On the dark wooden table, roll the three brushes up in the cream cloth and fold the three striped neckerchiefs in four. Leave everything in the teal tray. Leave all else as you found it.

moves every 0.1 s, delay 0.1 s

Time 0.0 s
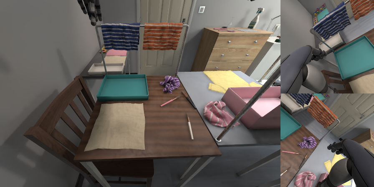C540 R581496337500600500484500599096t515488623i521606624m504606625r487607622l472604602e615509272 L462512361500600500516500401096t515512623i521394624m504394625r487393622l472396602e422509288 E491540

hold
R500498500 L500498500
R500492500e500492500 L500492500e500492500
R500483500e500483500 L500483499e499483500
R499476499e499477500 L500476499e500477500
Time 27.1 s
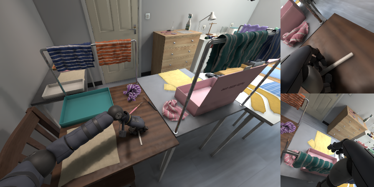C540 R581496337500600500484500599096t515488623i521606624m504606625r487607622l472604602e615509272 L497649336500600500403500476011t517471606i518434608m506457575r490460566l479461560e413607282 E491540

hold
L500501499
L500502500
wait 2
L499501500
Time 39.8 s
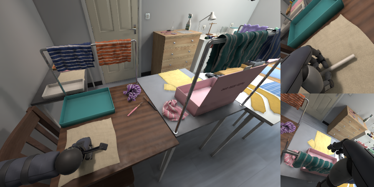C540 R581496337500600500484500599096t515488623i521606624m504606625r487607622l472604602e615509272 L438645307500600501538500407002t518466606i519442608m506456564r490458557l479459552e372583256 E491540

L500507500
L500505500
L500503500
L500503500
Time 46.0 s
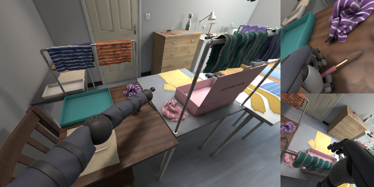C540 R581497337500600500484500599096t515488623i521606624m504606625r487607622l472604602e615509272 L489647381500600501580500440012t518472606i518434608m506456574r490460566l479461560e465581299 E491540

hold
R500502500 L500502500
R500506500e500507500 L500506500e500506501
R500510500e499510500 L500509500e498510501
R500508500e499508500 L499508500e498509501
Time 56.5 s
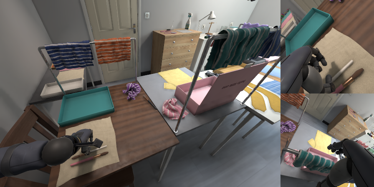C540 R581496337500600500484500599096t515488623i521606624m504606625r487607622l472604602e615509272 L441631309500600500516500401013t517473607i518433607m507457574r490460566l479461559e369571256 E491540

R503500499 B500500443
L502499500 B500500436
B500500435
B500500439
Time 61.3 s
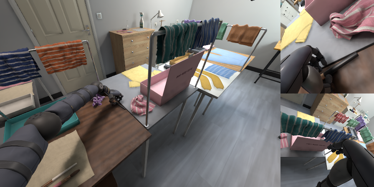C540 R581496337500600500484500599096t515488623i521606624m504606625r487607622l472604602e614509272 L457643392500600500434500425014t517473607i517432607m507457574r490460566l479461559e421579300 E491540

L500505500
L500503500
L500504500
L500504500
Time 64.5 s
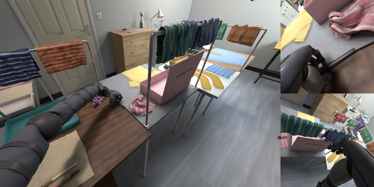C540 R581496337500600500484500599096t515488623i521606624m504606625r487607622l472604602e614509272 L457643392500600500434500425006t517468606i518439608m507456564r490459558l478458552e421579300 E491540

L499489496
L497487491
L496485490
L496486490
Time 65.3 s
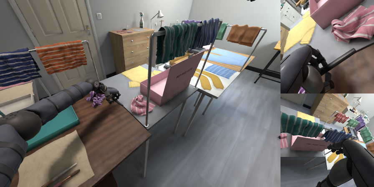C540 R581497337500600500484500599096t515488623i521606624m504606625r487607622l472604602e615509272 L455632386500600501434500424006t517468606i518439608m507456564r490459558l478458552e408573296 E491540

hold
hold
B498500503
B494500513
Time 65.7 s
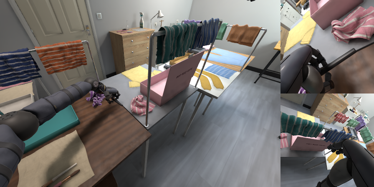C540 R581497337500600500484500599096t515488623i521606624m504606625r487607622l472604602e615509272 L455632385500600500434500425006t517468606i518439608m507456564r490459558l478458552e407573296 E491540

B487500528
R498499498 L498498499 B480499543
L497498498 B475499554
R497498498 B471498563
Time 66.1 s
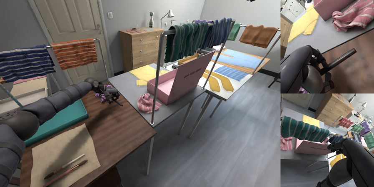C540 R581497338500600500484500599096t515488623i521606624m504606625r487607622l472604602e615509271 L455632385500600500434500425006t517468606i518439608m507456564r490459558l478458552e409573299 E491540

B467498569
R500500500 L499500499 B465498573
B465498573
B466498572
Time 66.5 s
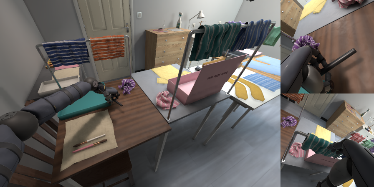C540 R580497338500600500484500599096t515488623i521606624m504606625r487607622l472604602e616509271 L454632385500600500434500425006t517468606i518439608m507456564r490459558l478458552e409573300 E491540

B468498566
B472498558
L502500501 B478499547
R502501500 L502500501 B484499533
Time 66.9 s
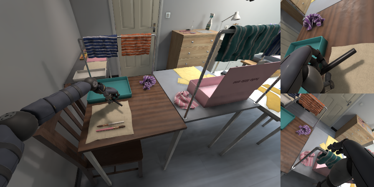C540 R580496338500600500484500599096t515488623i521606624m504606625r487607622l472604602e616509272 L454632385500600500434500424006t517468606i518439608m507456564r490459558l478458552e409573299 E491540

B490499520
L502501501
R502500501 L502500501
hold
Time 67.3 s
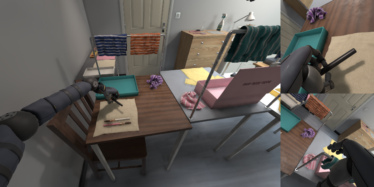C540 R581496337500600500484500599096t515488623i521606624m504606625r487607622l472604602e615509273 L455632386500600501434500425006t517468606i518439608m507456564r490459558l478458552e407573296 E491540

hold
hold
B500500500
Le501506499
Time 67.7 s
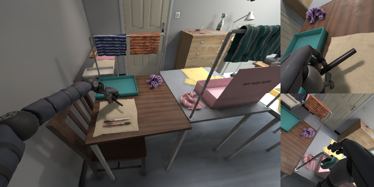C540 R581496337500600500484500599096t515488623i521606624m504606625r487607622l472604602e615509273 L455632385500600500434500425006t517468606i518439608m507456564r490459558l478458552e407573296 E491540

Le502514498
Le504519497
Le505520496
Le507519497
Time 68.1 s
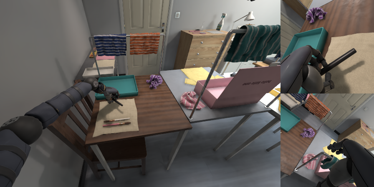C540 R581496337500600500484500599096t515488623i521606624m504606625r487607622l472604602e615509272 L455632385500600500434500425006t517468606i518439608m507456564r490459558l478458552e408578295 E491540

Le508519497
Le509518497
Le511518497
Le513517498
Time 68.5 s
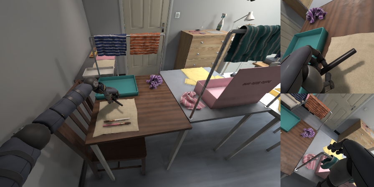C540 R581497337500600500484500599096t515488623i521606624m504606625r487607622l472604602e615509272 L455632385500600500434500425006t517468606i518439608m507456564r490459558l478458552e412586294 E491540

Le514516498
Le515516498
Le516515498
hold
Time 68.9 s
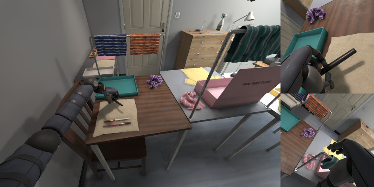C540 R581497337500600500484500599096t515488623i521606624m504606625r487607622l472604602e615509272 L455632385500600500434500424006t517468606i518439608m507456564r490459558l478458552e418593293 E491540

hold
hold
L502500489500494500500e495514490
L505500477500487500500
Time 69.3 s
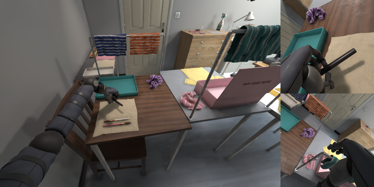C540 R581496337500600500484500599096t515488623i521606624m504606625r487607622l472604602e615509272 L455632385500600500435500424006t517468606i518439608m507456564r490459558l478458552e420595293 E491540

L506501471500485500500
L506500471500485500500
L506501471499485500500
L507500472499485500500
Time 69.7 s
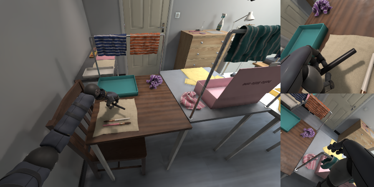C540 R581496337500600500484500599096t515488623i521606624m504606625r487607622l472604602e615509273 L458632373500600501454500411006t517468606i518439608m507456564r490459558l478458552e415606284 E491540

L506500472500485500500
L506501472500485500500
L506501472499485500500
L506501473499485500500
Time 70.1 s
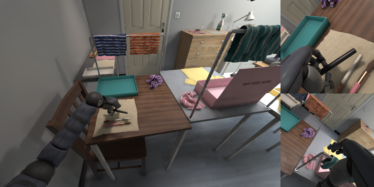C540 R581496337500600500484500599096t515488623i521606624m504606625r487607622l472604602e615509273 L460632361500600501475501403006t517468606i518439608m507456564r490459558l478458552e413613276 E491540

L506505475500486500500
L507509477500487500500
L507511478499487500500
L507511478499487500500
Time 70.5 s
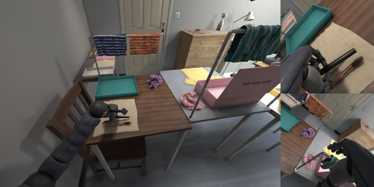C540 R581496337500600500484500599096t515488623i521606624m504606625r487607622l472604602e614509272 L462634351500600501493501400006t517468606i518439608m507456564r490459558l478458552e415619269 E491540

L507512478500487500500
L506511479500488500500
L504506487500492500500
L501502496
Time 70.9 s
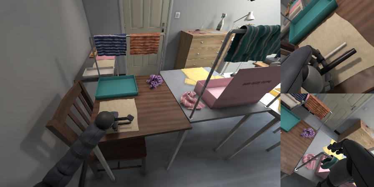C540 R581496337500600500484500599096t515488623i521606624m504606625r487607622l472604602e614509273 L465639341500600500514500401006t517468606i518439608m507456564r490459558l478458552e418625263 E491540

hold
hold
L500503500
L500507499499501500500
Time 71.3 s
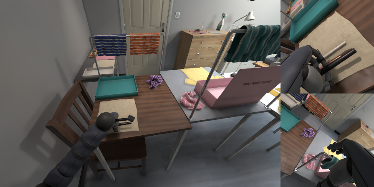C540 R581496337500600500484500599096t515488623i521606624m504606625r487607622l472604602e615509272 L465640341500600501515500401006t517468606i518439608m507456564r490459558l478458552e419625262 E491540

L500509499500502500500
L500508499
L500507499
L500505500
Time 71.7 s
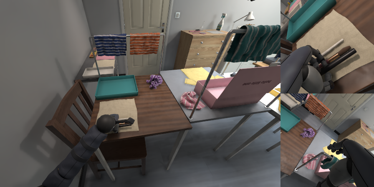C540 R581496337500600500484500599096t515488623i521606624m504606625r487607622l472604602e615509272 L466643341500600500514500401006t517468606i518439608m507456564r490459558l478458552e418626261 E491540

L500504500
L500505499
L500505499
hold
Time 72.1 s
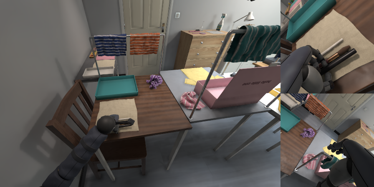C540 R581496337500600500484500599096t515488623i521606624m504606625r487607622l472604602e615509273 L466644341500600502514501401006t517468606i518439607m507456564r490459558l478458552e418626260 E491540

hold
Lt500498499i500502500
Lt500499500i500500501
Lt500502500i500498500
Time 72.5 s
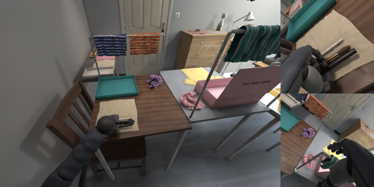C540 R581496337500600500484500599096t515488623i521606624m504606625r487607622l472604602e615509273 L466644341500600502514502401006t517468606i518439607m507456564r490459558l478458552e418627260 E491540

Lt500504501i500497500
L500505500t500504500i500496500
hold
Lt500501499i499498501
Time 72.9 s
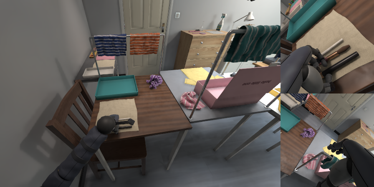C540 R581496337500600500484500599096t515488623i521606624m504606625r487607622l472604602e614509273 L466644341500600502514502401011t517472607i518436607m507456564r490459558l478458552e418627260 E491540

hold
hold
hold
Lm500501503r500500502l500500502
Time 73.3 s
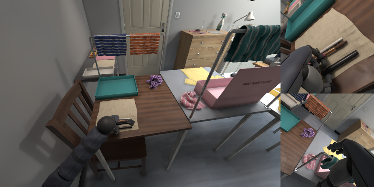C540 R581496337500600500484500599096t515488623i521606624m504606625r487607622l472604602e615509272 L466645341500600500514500401012t517473606i517435608m507456564r490459558l478458552e418627260 E491540

Lm500501505r500501504
hold
Ll500500501
Lr500500501l500501501
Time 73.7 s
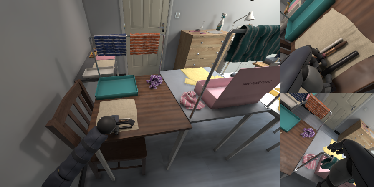C540 R581496337500600500484500599096t515488623i521606624m504606625r487607622l472604602e615509272 L466645341500600500514500401012t517473606i517435608m507457569r490460561l478458554e419627260 E491540

L500498500
L500494500
L500491500m500500501r500500501l501501502
L499490500m500500503r500500502l501501503
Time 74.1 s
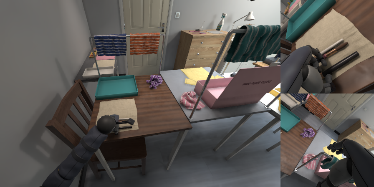C540 R581496337500600500484500599096t515488623i521606624m504606625r487607622l472604602e615509272 L466643341500600501514501401012t517473606i517435608m507457569r490460562l478459555e419626260 E491540

L499490500i500499500m500500504l501501503
L500490500r500500502l501501502
L494489498r500500502
L482486495m500500501l500500501e485494499
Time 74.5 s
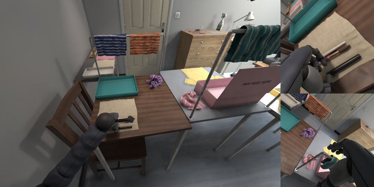C540 R581496337500600500484500599096t515488623i521606624m504606625r487607622l472604602e615509272 L465639340500600501514500401012t517473606i517434608m507457573r490460564l479461558e419626262 E491540

L473484492l500500501
L471484491r500500501
L471485491
L471484492
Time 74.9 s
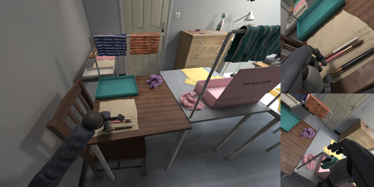C540 R581496337500600500484500599096t515488623i521606624m504606625r487607622l472604602e615509272 L455633337500600501514501401012t517473606i517434608m507457574r490460566l479461560e411623260 E491540

L472484492
L472484492
L477487494
L489494497
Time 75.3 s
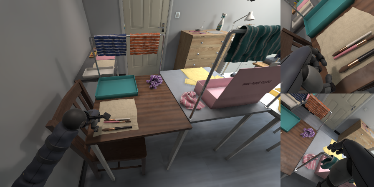C540 R581497337500600500484500599096t515488623i521606624m504606625r487607622l472604602e615509272 L442626334500600501514501401012t517473606i517434608m507457574r490460566l479461560e403621256 E491540

L498499499
hold
hold
Lt500500501i500499502m500500501
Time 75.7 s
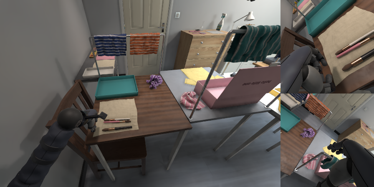C540 R581497337500600500484500599096t515488623i521606624m504606625r487607622l472604602e615509272 L441625333500600500514500401012t517473606i517434608m507457574r490460566l479461560e401620256 E491540

Lt501506509i499491511m499499512r500501505l500500501
Lt500520517i500476517m498488532r499499525l501502514
Lt499531516i502468514m498460547r497473550l499490538
Lt500530508i504475505m498441537r498439549l493458547
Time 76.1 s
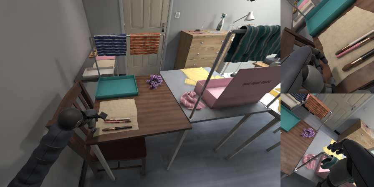C540 R581497337500600500484500599096t515488623i521606624m504606625r487607622l472604602e615509272 L441625333500600500514500401036t518485620i516416623m505452597r489462582l480463568e401620256 E491540

Lt498521501i504488500m500457519r499439529l492438529
Li502494499m500476502r500464506l494449506
Lt498504499m500489499r500484498l499476494
Lr500492498l500489495
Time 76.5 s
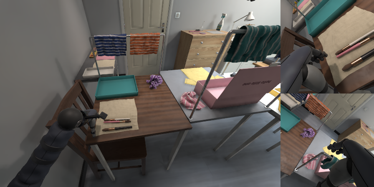C540 R581497337500600500484500599096t515488623i521606624m504606625r487607622l472604602e615509272 L441625333500600500514500401096t516511623i521397625m504400626r488400623l472403606e401620256 E491540

hold
hold
L505501499t500497501i500502501m500503501r500503500l500499499
L510503499t500494501i500504501m500505500r500505500l500503502
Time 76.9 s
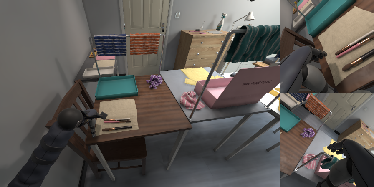C540 R581497337500600500484500599096t515488623i521606624m504606625r487607622l472604602e615509272 L441625333500600500514500401096t515512623i521396625m504394625r488393621l472397603e401620256 E491540

L512504498i500505501m500506500r500505500
L512504498t500494500i500505500m500505500r500505500l500503502
L512504498t499496500i500504500m500506500r500505500
L512504498t499495500i500503500m500505500r500505500l500504502
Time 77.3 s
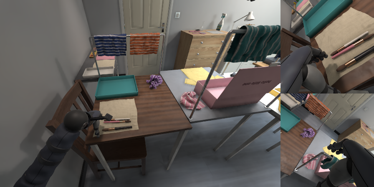C540 R581497337500600500484500599096t515488623i521606624m504606625r487607622l472604602e615509272 L446627333500600500514500401088t516504624i521402626m504401625r488400621l472402606e404621256 E491540

L512504498t500495500i500504500m500505500r500505500l500503501
L512504498t500494500m500505500r500506500l500505502
L511504498t500495500i501504500m500505500r500506500l500503501
L512504498t500495500i501507500m500505500r500505500l500506502
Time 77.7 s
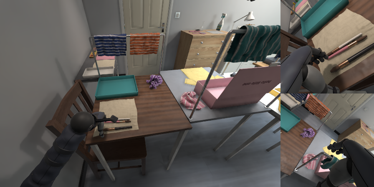C540 R581497337500600500484500599096t515488623i521606624m504606625r487607622l472604602e615509272 L451629332500600501514500401076t515498624i520407626m504407625r488407621l472408608e407623257 E491540

L512504498500499500500t500495500i500504500m500505500r500505500l500504501
L512504498t500495500i500507500m500505500r500505500l500506501
L512504498t500495500i500504500m500505500r500505500
L512504498t500495500i500507500m500505500r500505500l500504500
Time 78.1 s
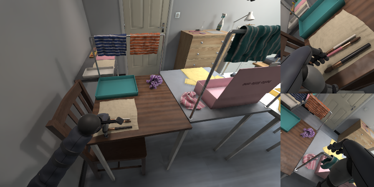C540 R581497337500600500484500599096t515488623i521606624m504606625r487607622l472604602e615509272 L456630331500600500514500401064t515492624i521414626m504414625r488413621l472414610e410624258 E491540

L512504498t500495500m500505500r500505500l500503500
L512503498t500496500i500508500m500505500r500505500l500503500
L512504498t500496500i500505500m500505500r500505500l500503500
L511504498t500492500i500505500m500508500r500508500l500507500
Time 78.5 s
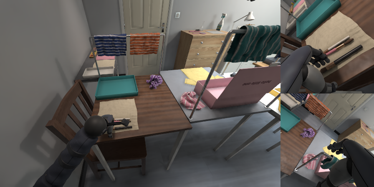C540 R581497337500600500484500599096t515488623i521606624m504606625r487607622l472604602e615509272 L462632330500600501514501401051t515487624i521421626m504420625r488419621l472418610e414625259 E491540

L512504498t500491500i500506500m500505500r500505500l500503500
L512504498i500506500m500508500r500508500l500506500e506500504
L512504498500499500500t500497500i500506500m500505500r500505500
L511503498t500497500i500505500m500505500r500505500
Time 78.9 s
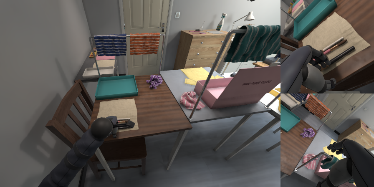C540 R581496337500600500484500599096t515488623i521606624m504606625r487607622l472604602e615509272 L467634329500600500515500401035t515478624i521428626m504428625r488428621l472425610e417626259 E491540

Lt500497500m500504500r500503500l500504500
L502501499t500496500
Lt500492498i500505498m500502499
L500500500t500498500i500501500m499500500
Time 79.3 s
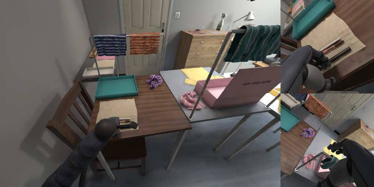C540 R581496337500600500484500599096t515488623i521606624m504606625r487607622l472604602e615509272 L469634329500600500515500401027t515475624i521433626m504433625r488432621l472429610e419627260 E491540

L500500500i500499500
L500504500m500499501
L500508500
L499509500
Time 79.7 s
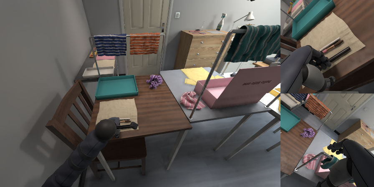C540 R581496337500600500484500599096t515488623i521606624m504606625r487607622l472604602e615509272 L469636329500600500515500401026t515473624i521433625m504432625r488432621l472430610e419627259 E491540

L499509500
L500509500
L500508500
L500505503
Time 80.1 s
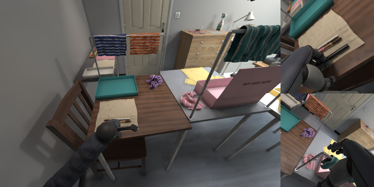C540 R581496337500600500484500599096t515488623i521606624m504606625r487607622l472604602e615509272 L469640329500600500515500401026t515473624i521433625m504432626r488432621l472430610e418628257 E491540

L499502506
L499500508
L499499508
L499499508
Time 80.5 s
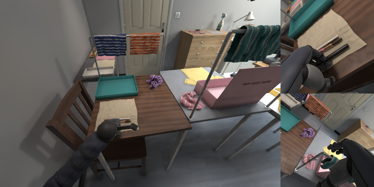C540 R581496337500600500484500599096t515488623i521606624m504606625r487607622l472604602e615509272 L469640332500600500515500401026t515473624i521433625m504432626r488432621l472430610e418628258 E491540

L498500507
L498500507
L499500507
L499500508
